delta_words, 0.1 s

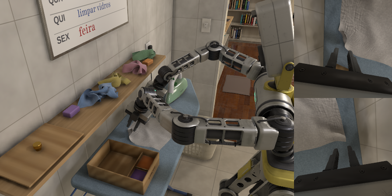R -8 697 1147, -45 89 5, -83 -44 35, 26. L -85 696 937, -36 92 15, 83 39 -41, 26. Base. Camera 1653, -1 50 87, 100 2 0

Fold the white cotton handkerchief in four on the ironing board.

R right 18 up 5 near 11 tipnear 3 tipright 6 L right 15 up 5 near 9 tipnear 2 ccw 1 tipright 6
